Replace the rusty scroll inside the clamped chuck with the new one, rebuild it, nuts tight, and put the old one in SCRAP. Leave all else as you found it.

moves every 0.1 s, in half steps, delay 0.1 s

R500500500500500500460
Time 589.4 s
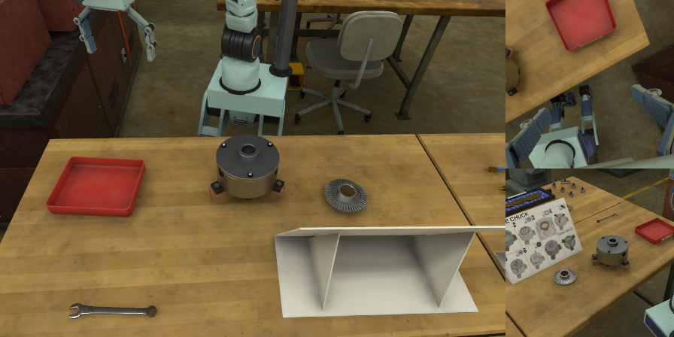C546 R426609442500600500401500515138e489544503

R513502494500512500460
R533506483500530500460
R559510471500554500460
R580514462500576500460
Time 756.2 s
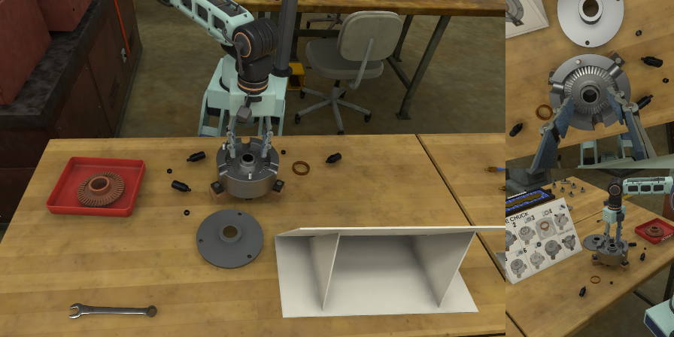C546 R506642402500600500400500493063e450571470

R560436525e540472501
R591466536e547474494
R608496545e552478487
R608530545e549488480
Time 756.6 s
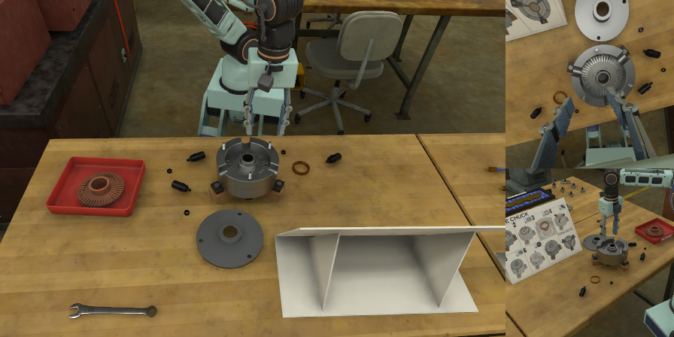C546 R518629407500600500400500493063e457565471

R599560540e541496474
R577588532e531508469
R556606523e522516464
R536616514e512524461
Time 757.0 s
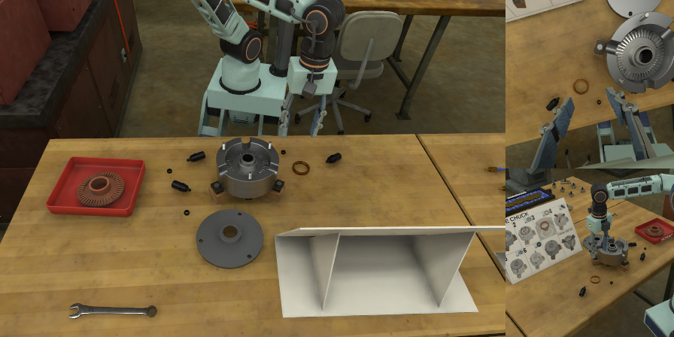C546 R541643417499600500400499493063e468565463

R522616508e508528462
R509592505e503526469
R501564502
R500532500
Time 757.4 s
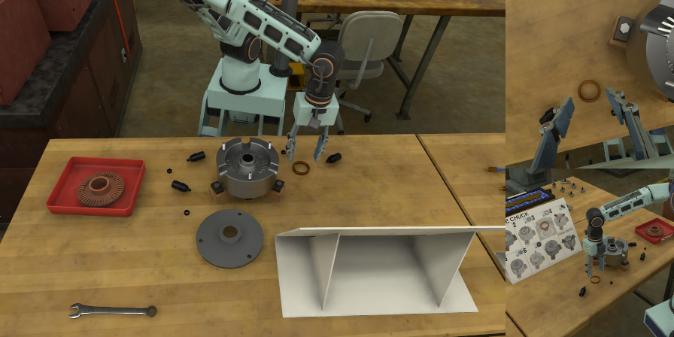C546 R545664418499600500400499493063e470569457

R500512500
hold
hold
hold
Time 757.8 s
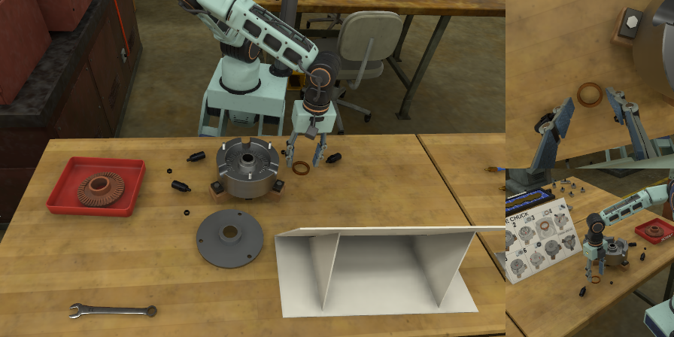C546 R545668419500600500400500493063e470570456

hold
R499500498
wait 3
R502510499
R502518499
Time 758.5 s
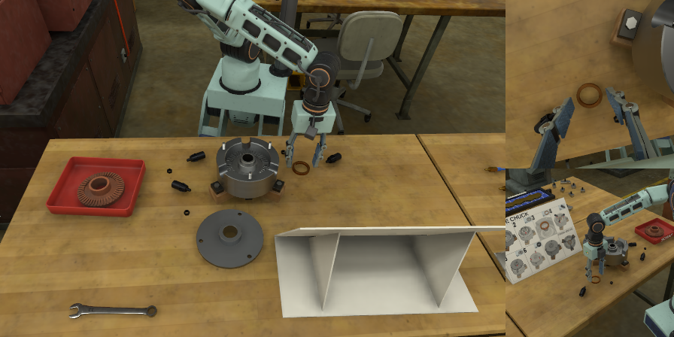C546 R545668418500600500400500493063e470570456

R500522500
R500518500
R500510500
hold
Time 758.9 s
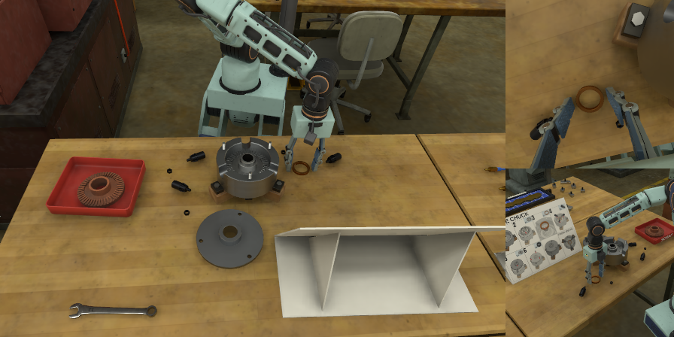C546 R545672418500600500400500493063e471572454

hold
R500500500500500500460
R500500500500500500460
R500500500500500500460
R500500500500500500460
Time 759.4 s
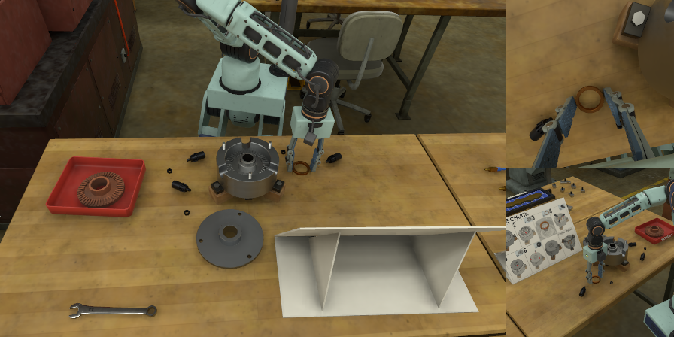C546 R545672418500600500400500493050e471572454

R500500500500500500490
R500500500500500500490
R500500500500500500490
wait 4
R500478500
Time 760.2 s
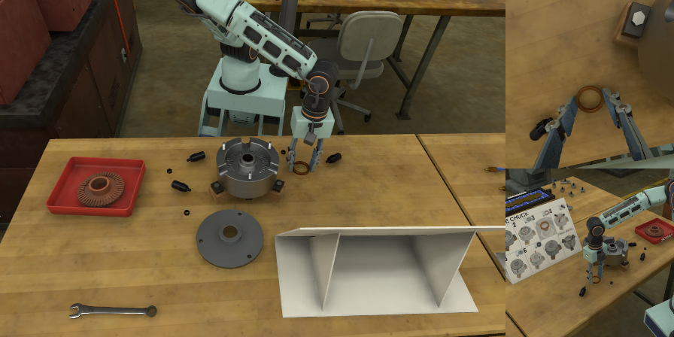C546 R545672418500600500400500493049e471572454

R500452500e493488516
R496422498e491480526
R492402496e491474533
R481392493e488474536
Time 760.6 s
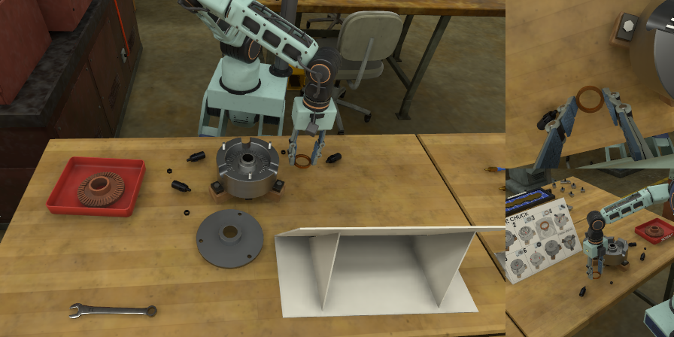C546 R545663418500600500400500493049e469569458

R468394487e486478536
R448408478e477486532
R429424471e469494529
R411454462e460506523
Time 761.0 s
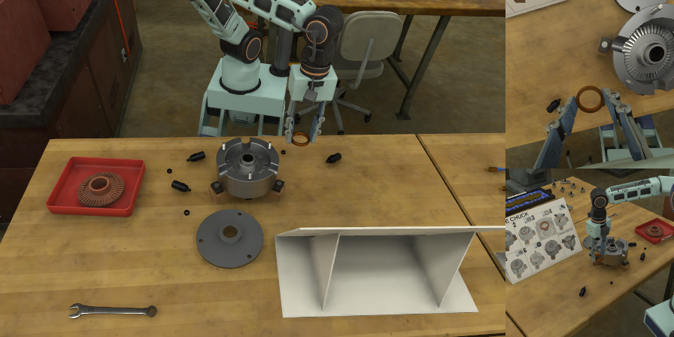C546 R536638414501600499400500493049e463564467

R399482457e454514517
R395498455e453518513
R404508460e460518508
R427526470e469520503
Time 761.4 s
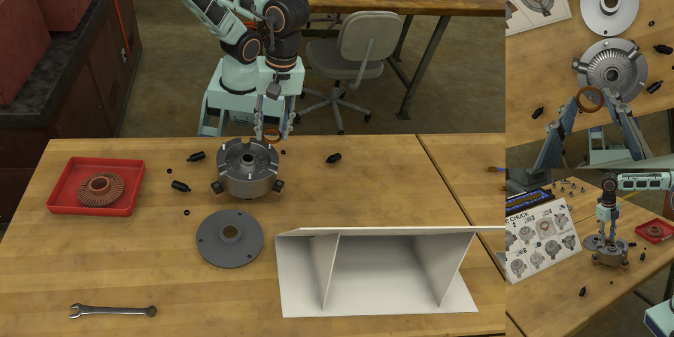C546 R517634407501600500400501493049e456567470

R455544480e477518498
R479548491e485514494
R495542497e491512495
R500526500
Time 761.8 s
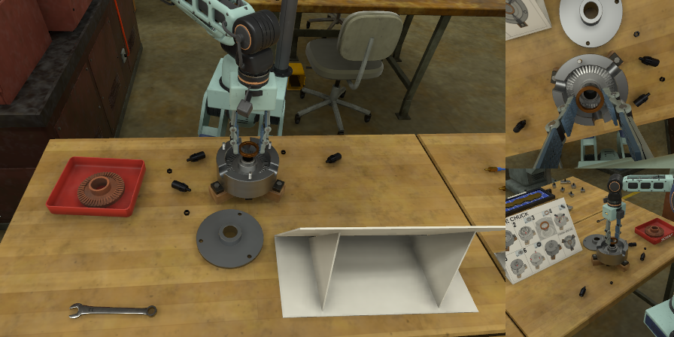C546 R506642402500600500400500493049e450571470

hold
hold
hold
hold
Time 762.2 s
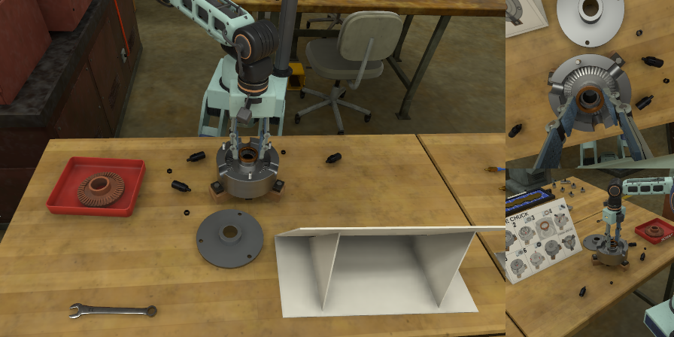C546 R506645402500600500400500493049e449572470

R500500500
R500504500
R500506500
R500508500
R500508500
R500508500
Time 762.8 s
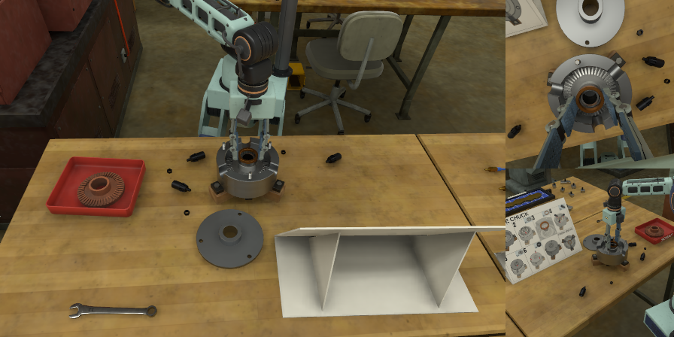C546 R506647402500600500400500493049e449572469

R500508500
R500510500
R500510500
R500508500
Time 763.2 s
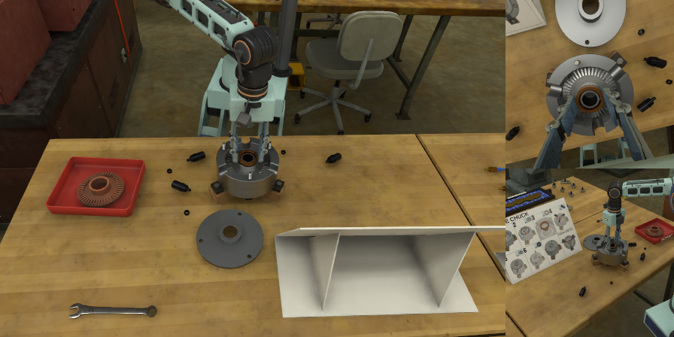C546 R506649402500600500400500493049e449572469

hold
hold
R500500500500500500514
hold
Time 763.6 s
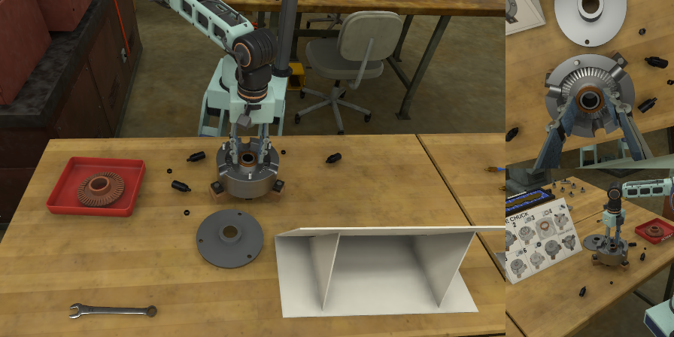C546 R506649402500600500400500493050e449572469

hold
hold
hold
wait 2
R500476500
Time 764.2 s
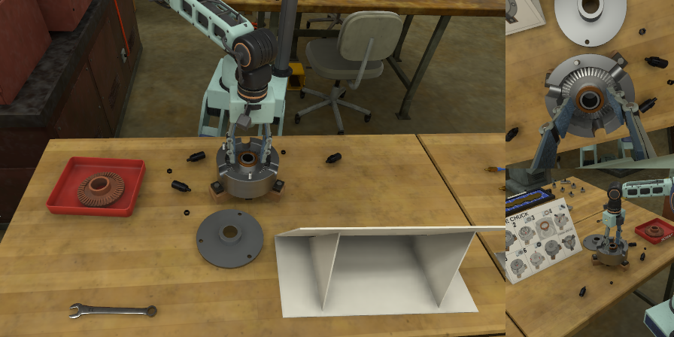C546 R506649402500600500400500493064e449572469

R500452500500502500470e505490506
R503446503
R511452504500504500500
R536464512500514500500
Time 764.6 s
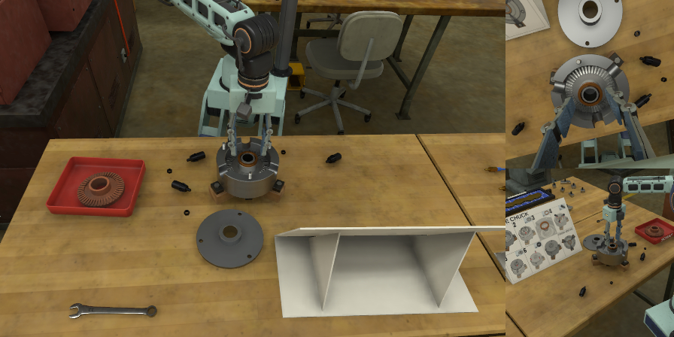C546 R506641402500600500400500494055e450570470

R565478524500526500500
R589490535501536502500e553470497
R604496540500544500500e561468495
R613504541500548500500e568468497
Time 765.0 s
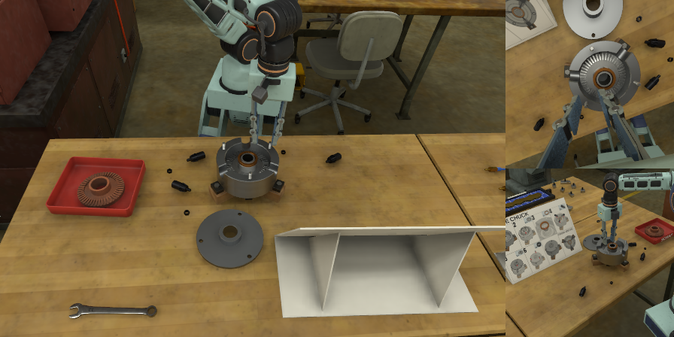C546 R522636408500600500401500515034e462563471

R613512544500548500500e573470496
R611522542500548497500e573478494
R607532541500548497500e570484490
R599548537499548498500e568494485
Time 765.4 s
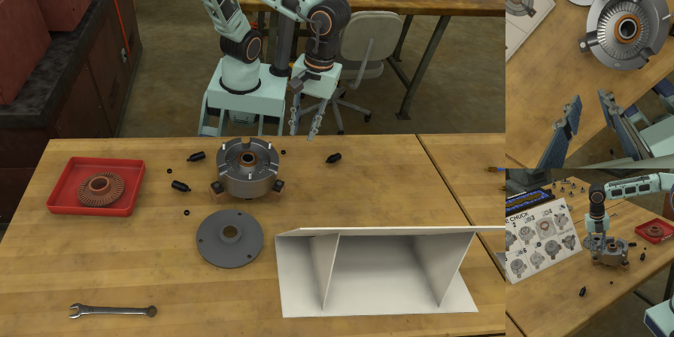C546 R546639417499600500413499550034e479558469

R589564532499546498500e561500480
R569580526500544497500e552508475
R548588517500542497500e539514472
R525576508499528498500e522514476
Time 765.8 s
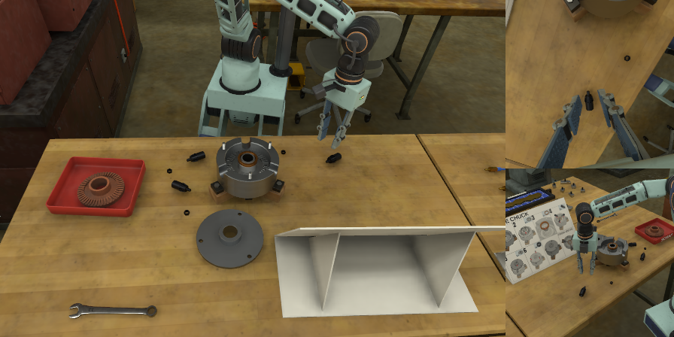C546 R562652423499600500432499573034e489558465

R508556504499514498500
R501530502499506498500
hold
hold
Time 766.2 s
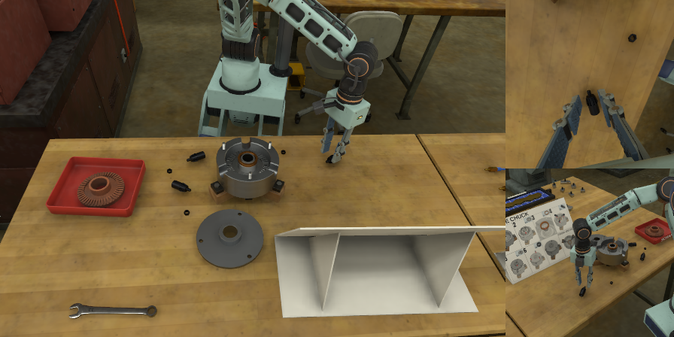C546 R565664425499600500444500583034e493561461

hold
R500514500
R500528500500498500500
R498532501
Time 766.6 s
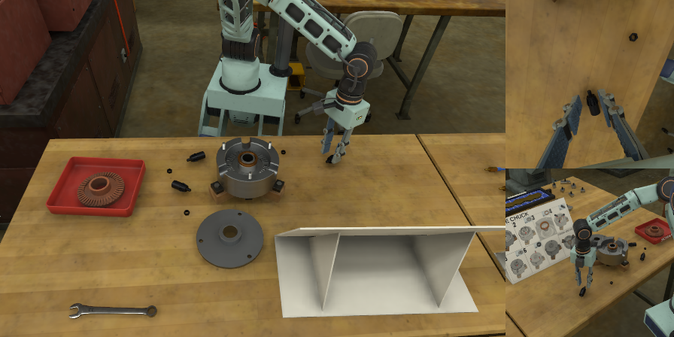C546 R565665425500600500443500582034e493561460

R500528500
R500518500
hold
hold
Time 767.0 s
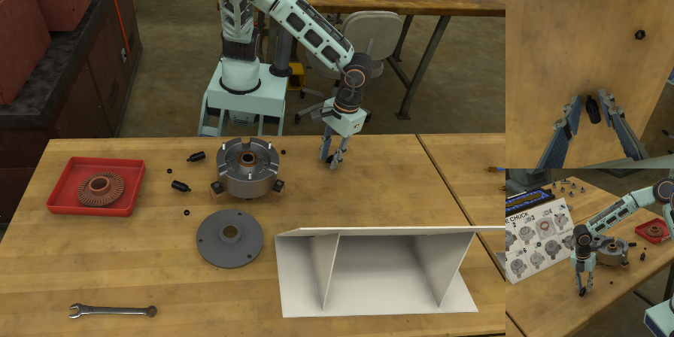C546 R565671425499600500443500582034e494563458

R500498500499498498466
hold
R500500500500500500500
hold
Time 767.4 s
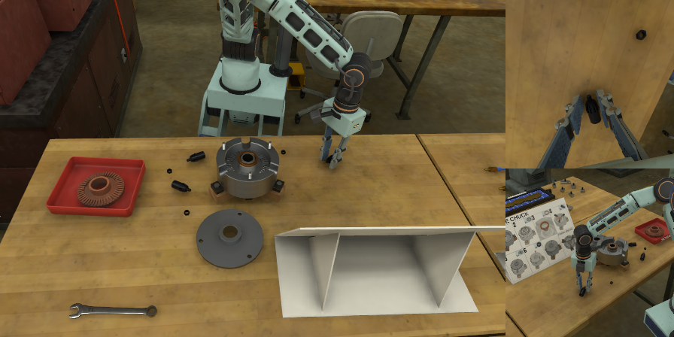C546 R565671425500600499442501581022e494562459

hold
hold
hold
hold
R500478500500504500500e492496506
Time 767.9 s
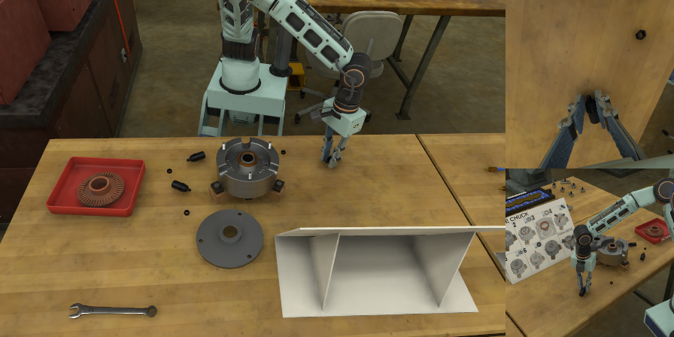C546 R565671425500600500442500582020e494562458

R497450500500510500500
R493418498500522500500
R486400493500532500500
R476390487502540499500e488466554
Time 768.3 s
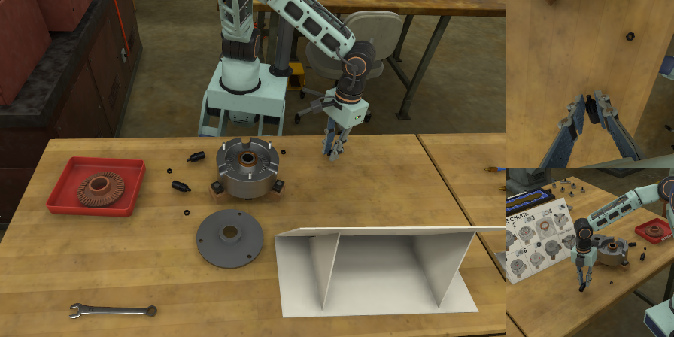C546 R564658424500600499452501588020e492556467

R460394481503542500500e484472550
R441404471501542502500e486476548
R428418464501542502500e486480546
R415438454500544500500e484486534
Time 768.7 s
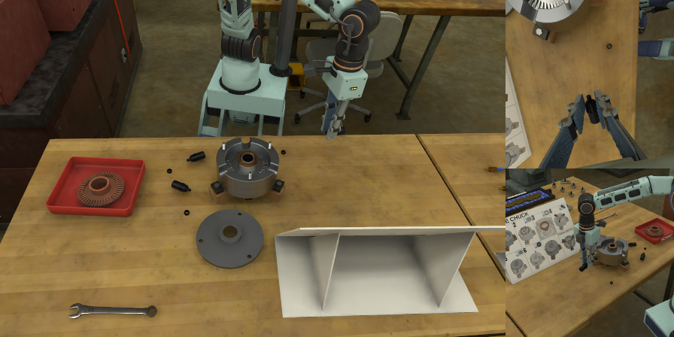C546 R556639420500600500477501597020e490552476

R404456450500544500500e481492524
R398476447501542502500
R395490447501542502500
R395510447501542502500
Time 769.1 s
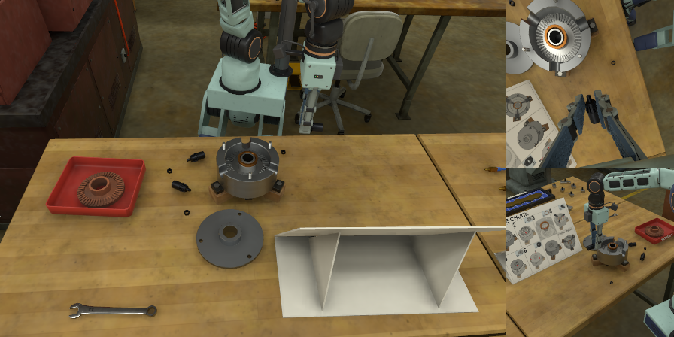C546 R534628409501600500513500599020e485550482

R404526450498540501500
R428546461498532501500e476512484
R457560476498522501500e479512481
R480560488498512501500e487510485
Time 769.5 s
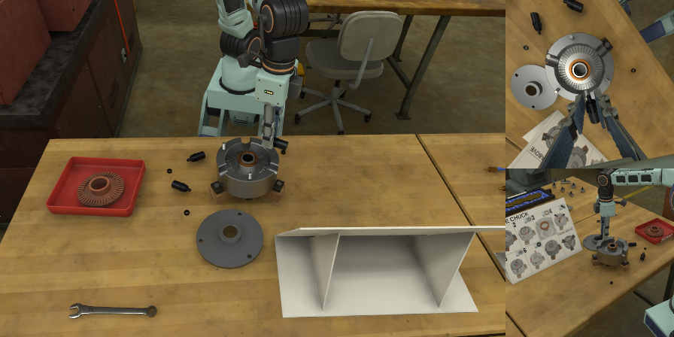C546 R517634400501600501538499593020e481552479

R495546497e492506491
R501524502
R500508500
hold
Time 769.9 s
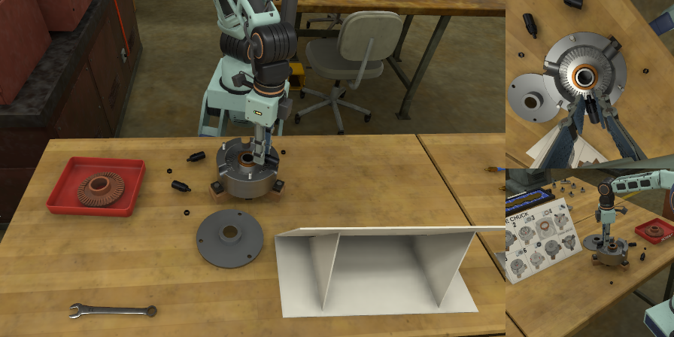C546 R514644398500600500542500591020e478554476

hold
hold
R501500502
R501502502
R501506502
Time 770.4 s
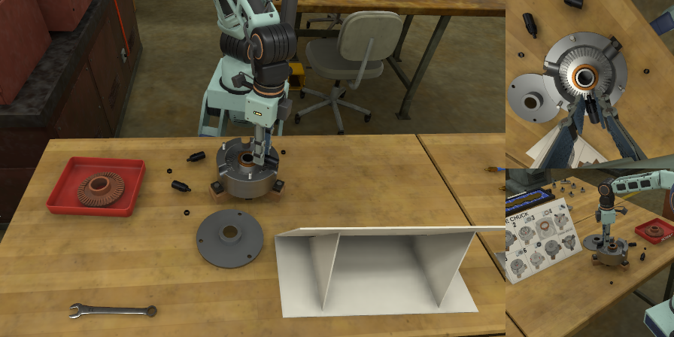C546 R514644399500600500542500591020e478554476

R500510500
R500510500
R500510500
R500510500
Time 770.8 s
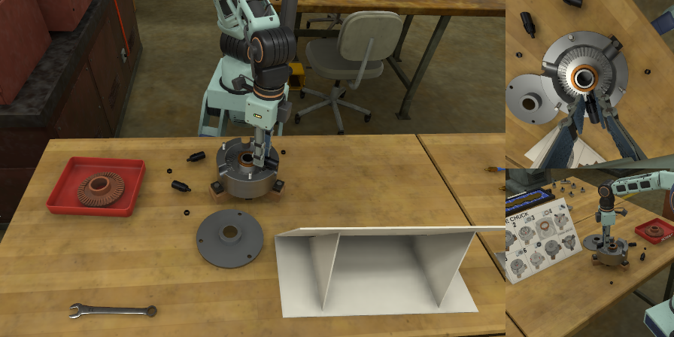C546 R514646399500600500542500591020e478554476

R500510500
R500510500
R500510500
R500510500
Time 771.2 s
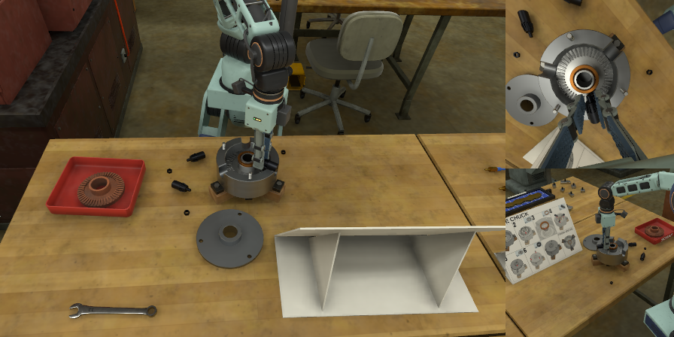C546 R514649399500600500542500591020e478554475

R500510500
R500510500
R500510500
R500510500
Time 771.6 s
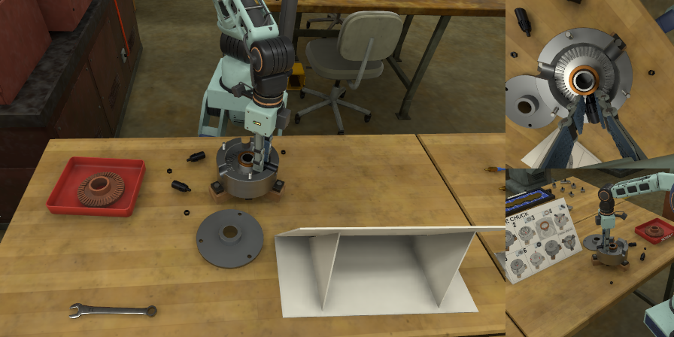C546 R514651399500600500542500591020e478555474

R500508500
R500504500
hold
hold
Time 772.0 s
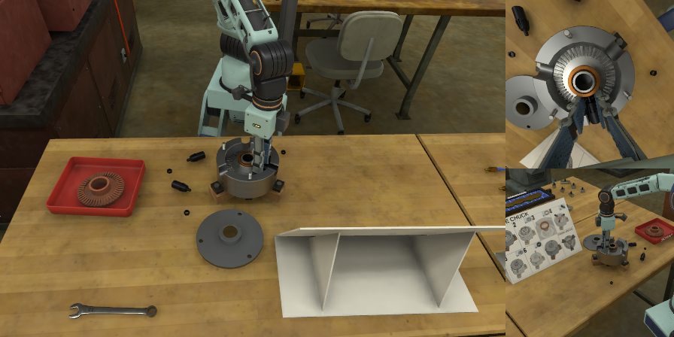C546 R514652399500600500542500591020e478555474

R500500500501500502510
R500500500501500502508
R500498500
hold
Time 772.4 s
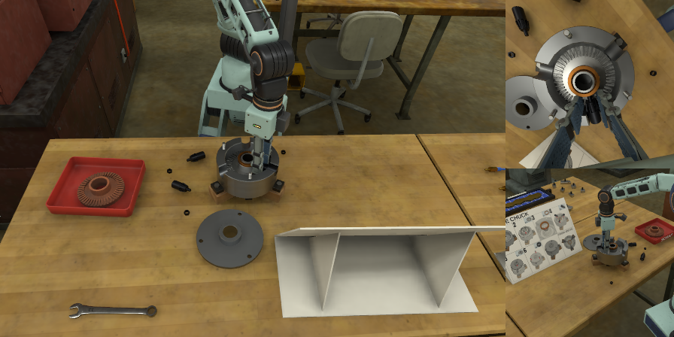C546 R514653399500600500542500591028e478555474

hold
hold
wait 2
R500478500
R500452500
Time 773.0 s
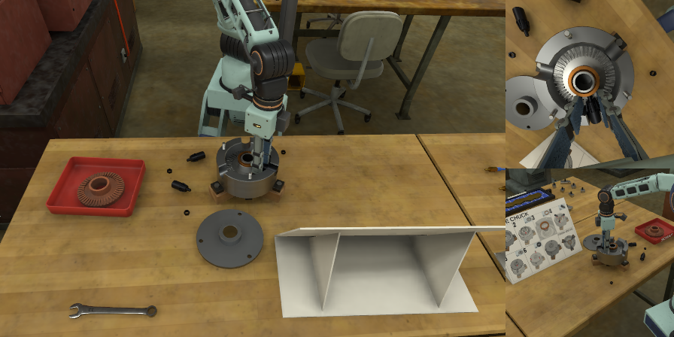C546 R514652399500600500542500591028e478555474

R501432502e504490520
R497428503500496500505e501490523
R476438509500486500500
R453454521500476500500
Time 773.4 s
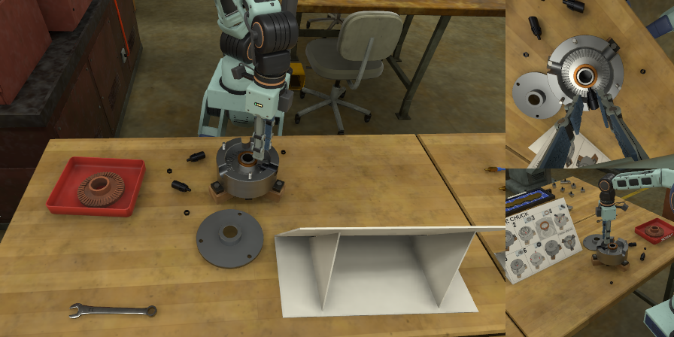C546 R512636399500600500538500592033e479552480

R423474533500464500500
R403490543502456499500e486482561
R392498546503452500500e489484562
R391504547501450502500e496486558
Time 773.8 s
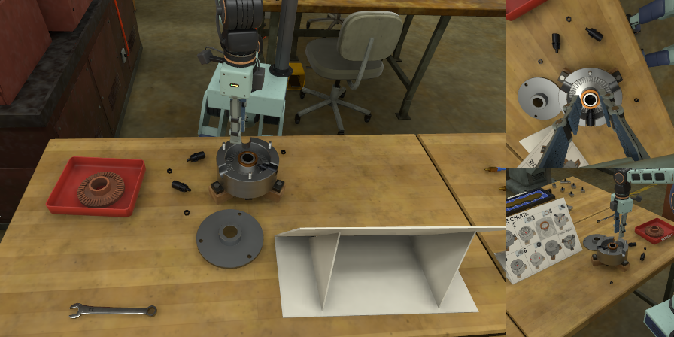C546 R496633407501600499513501599033e478548490

R395520546501450502500e494492549
R400538542501452502500e484498534
R415564535501452502500
R434586530501450502500
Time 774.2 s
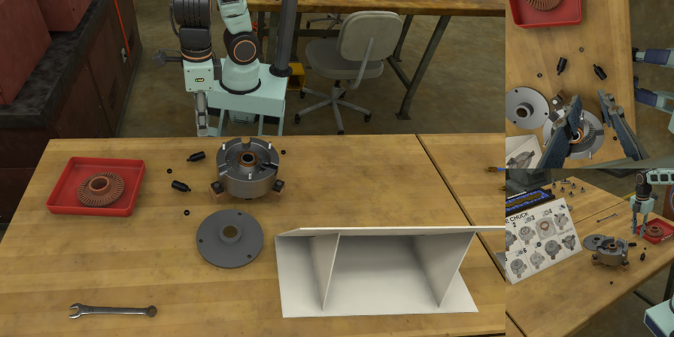C546 R474639416500600499477501597033e476546501

R456600519501452502500
R473600512501458502500e434528480
R490578503500472500500
R497554503498486501500
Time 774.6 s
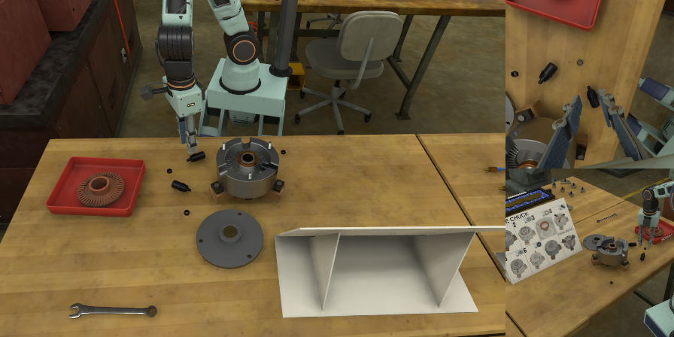C546 R465659420501600501446500584033e464551500

R500526500498494501500
hold
hold
hold
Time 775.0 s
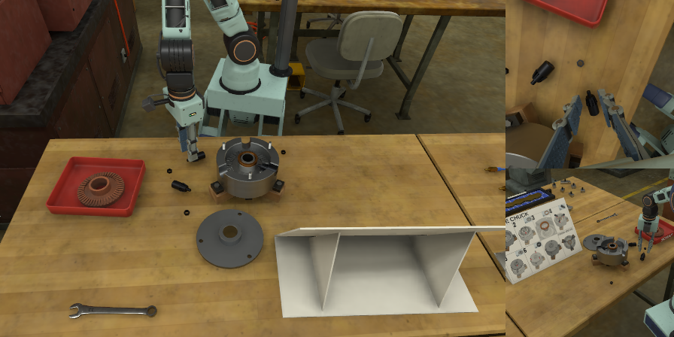C546 R465664420500600500442500582033e460553497

R501514502
R503528500500502500500
R503534500
R501530502
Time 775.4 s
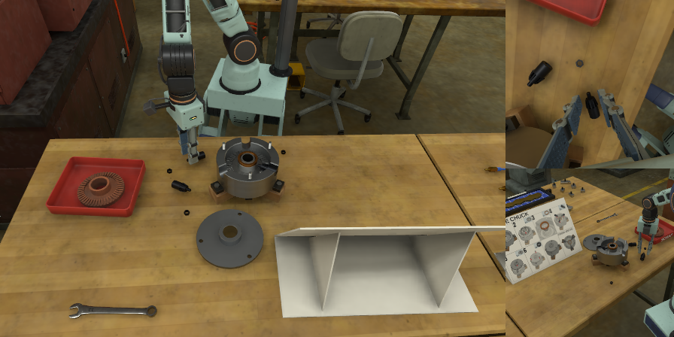C546 R466668420500600500443500582033e459554496

R500516500
R500504500
R500500500
R500500500500500500467
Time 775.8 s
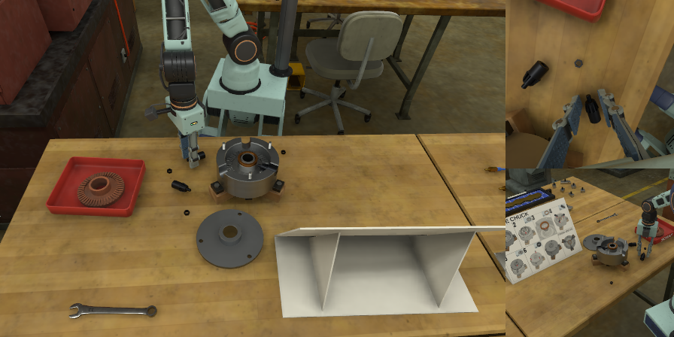C546 R466671420500600500443500582033e458555494

hold
hold
hold
hold
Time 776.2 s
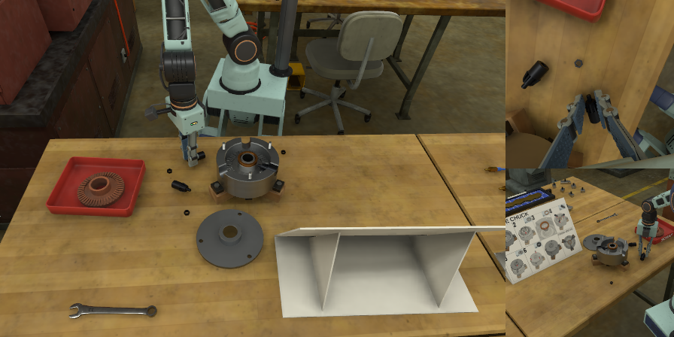C546 R466671420500600500443500582021e458555494

hold
hold
hold
R500478500e505496512
R500452500500498500500e514488522
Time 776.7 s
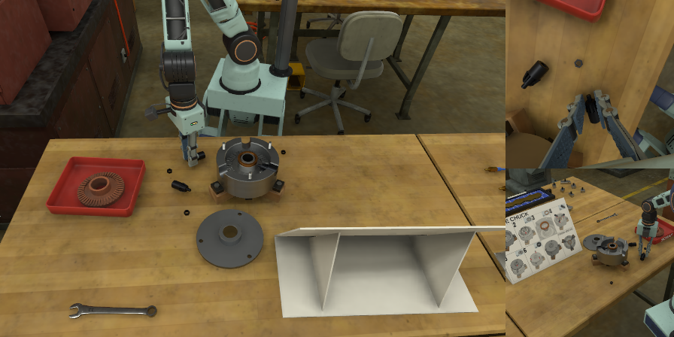C546 R466671420500600500443500582020e458555494

R503424500500482500500e521482532
R507404499500464500500e522482536
R517392499501452502500e520486533
R530394496503448500500
